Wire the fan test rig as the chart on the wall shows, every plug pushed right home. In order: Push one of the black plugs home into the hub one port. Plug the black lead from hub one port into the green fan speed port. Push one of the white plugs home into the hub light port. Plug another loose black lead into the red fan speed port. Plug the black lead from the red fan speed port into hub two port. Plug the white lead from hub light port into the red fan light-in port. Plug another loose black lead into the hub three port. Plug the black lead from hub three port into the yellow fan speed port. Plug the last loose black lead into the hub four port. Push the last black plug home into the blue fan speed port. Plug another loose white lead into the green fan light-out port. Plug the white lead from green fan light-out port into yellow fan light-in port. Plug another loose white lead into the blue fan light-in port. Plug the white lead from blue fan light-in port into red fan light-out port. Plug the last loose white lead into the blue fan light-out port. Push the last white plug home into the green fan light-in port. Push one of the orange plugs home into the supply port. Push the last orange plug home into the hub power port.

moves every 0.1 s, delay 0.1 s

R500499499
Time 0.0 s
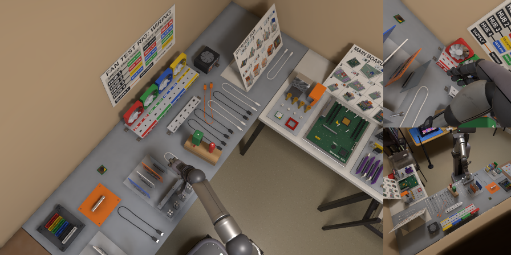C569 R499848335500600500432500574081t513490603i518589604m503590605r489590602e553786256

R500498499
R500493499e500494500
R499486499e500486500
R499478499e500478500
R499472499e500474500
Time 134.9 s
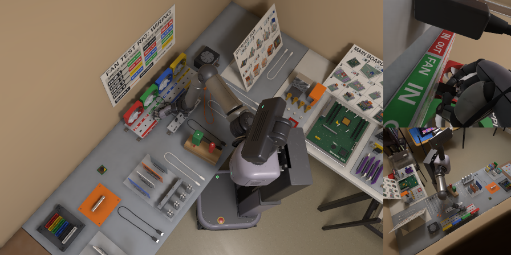C569 R467902431429555544440486421002t512534587i514558592m506538553r492536547e531808436

R500506499497507494500
R501507499498504494500
R500506499498497496500
R500505500499496497500
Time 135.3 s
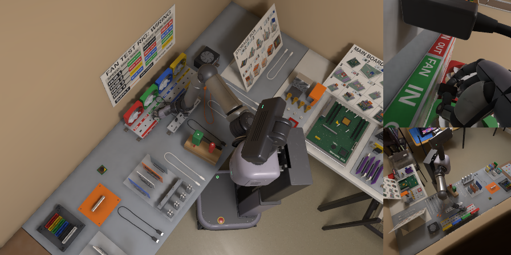C569 R468903431433560544437486423001t512534587i514558592m506538553r492536546e531807436

R500505500500499498500
R501505499500502498500
hold
hold
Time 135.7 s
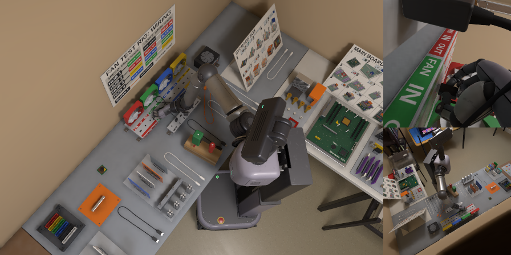C569 R468904431433561541439487422002t513534588i514558592m506538553r492536546e530807436

hold
hold
hold
hold
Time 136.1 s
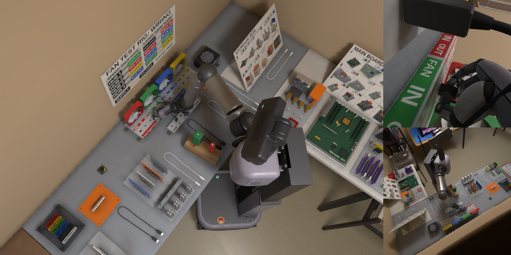C569 R468904431434562542439487422002t514534588i514558592m506538553r492536546e530807436

hold
R500500499t506524479i509466473
R500497499t504517488i507469480m500499503r500500503e503498502
Rt502501499i503484493m500500505r500498505e503498502
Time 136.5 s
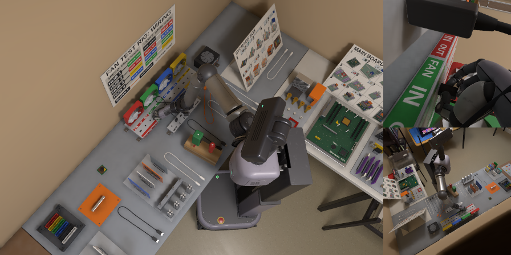C569 R468904431434562542439487422001t514534588i514558592m506538553r492536546e530807436

R499496499500500499500t500489504i500497499m500499509r500498508
R499493499499499495500t500489503i500500499m500499507r500499507
R499489499498498489500t499490502i499501499r500500507
R497486497497498485500t500496500r500501506
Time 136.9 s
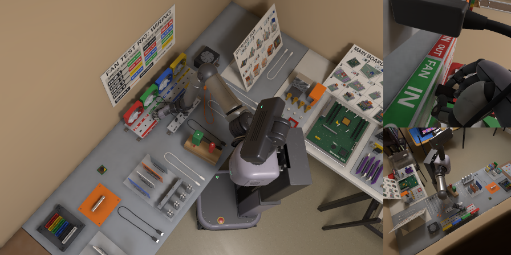C569 R468903431435564542439488422008t515526591i514556592m506536561r492533552e531806436

R497486497497498483500i500499499
R496487497497498483500t500501499i500499499m500501500
R497487498497498484500e501481495
R497490499498498489500m499501500
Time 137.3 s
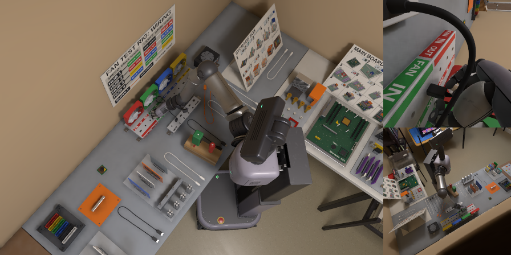C569 R467900430447576537439496421012t514522591i514556591m506536563r492534558e530797434

R500495500r500499498
hold
Rt500504500i500496500
Rt500504500r500500499
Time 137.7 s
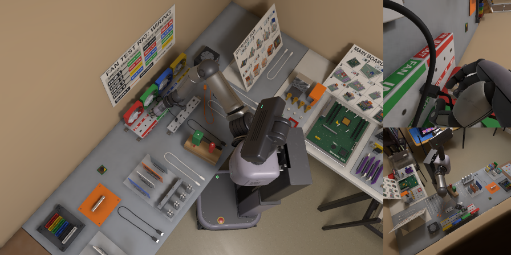C569 R467898430454582534440500420011t515523590i514556591m505537563r492534557e531794433

Rt500504500i501496500m501500500
Ri501495500
Rt500502500
Rt500502500i500495500
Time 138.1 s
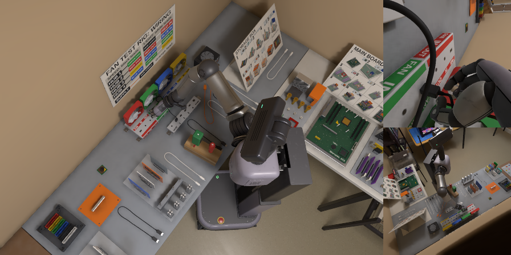C569 R467898430454582534440500420005t515527591i515552591m505537563r492534556e531794433

Rt500499499i500499499
Rt500502498i500496498m500500498r500500498
Rt500503500i500499500m499500500r500500499
Rt500504501i500499501
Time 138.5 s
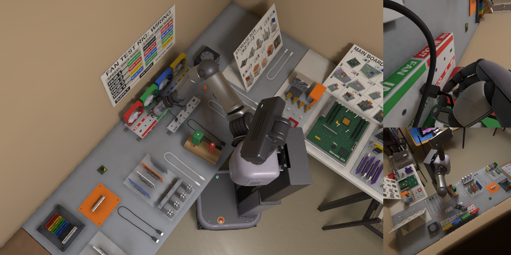C569 R467898430453582534440500420001t515528589i516547590m506537562r492534555e531794433

Rt500501500
Rt500503498i501496498m500500499r500500499
Rt500506496i501492496m500500497r500500497
Rt501507497
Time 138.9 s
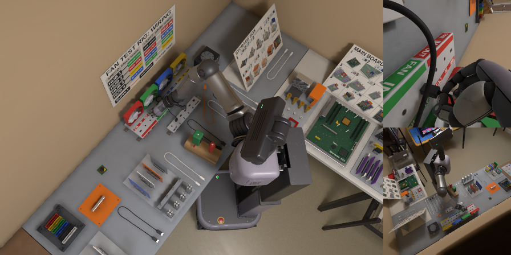C569 R467898430453582534440500420000t515531589i516546591m505537562r492534554e531794433

Rm500500497
R501502499m500500497r500500498
R501505499499500501500r500500498
R501507500498500501500t500505498i501494497m500500497r500500498
R501509500498500501500t501504499i501495498r500500498
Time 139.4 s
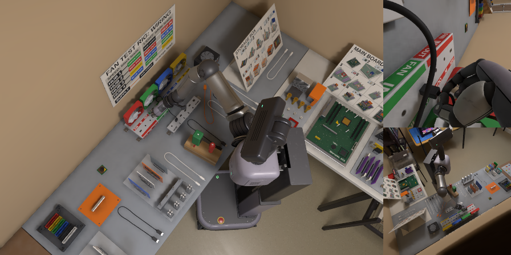C569 R467898430453581534440499420000t515532589i516545591m505537557r492534551e531794433

R501510501498500501500i501495498m500500498r500501498
R502511501498500501500t501503499m500500498
R502514501498500501500r500501499
R502516501498501500500t501506498i501494498m500501498r500501499
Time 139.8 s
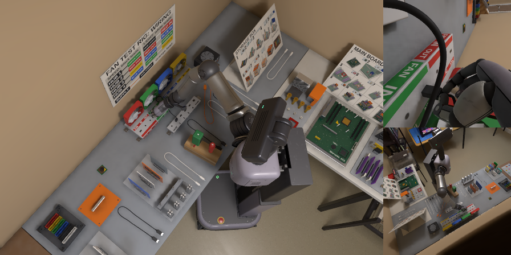C569 R467899430451581532441495420000t514531590i516545591m505537555r492535549e531796434

Rt501508497i501493497
R502515501
R501510501503500496500t501505499i500496499m500500502r500500501
R501505500506500494500t501499501i500503501m500499506r500499504
